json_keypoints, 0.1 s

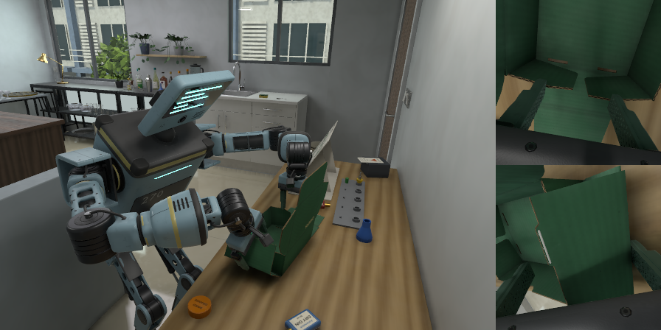R 574 -57 83, -4 52 -85, 7 -85 -53, 110. L 560 203 89, 2 0 -100, -100 -3 -2, 73. Base. Camera 992 -672 614, -55 76 -35, 80 59 2
{"right": {"points": [579.7, -120.2, 184.7, 569.6, -2.3, 116.8, 579.3, -112.4, 48.4]}, "left": {"points": [558.4, 203.7, 209.4, 513.6, 201.8, 88.7, 607.0, 204.9, 90.2]}, "base": [0.0, 0.0, 0.000]}

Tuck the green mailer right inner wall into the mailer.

{"right": {"points": [580.9, -117.8, 188.5, 570.3, 2.9, 127.8, 579.0, -99.1, 54.3]}, "left": {"points": [559.1, 203.5, 199.4, 512.8, 201.8, 79.2, 606.7, 204.8, 79.7]}, "base": [0.0, 0.1, 0.000]}
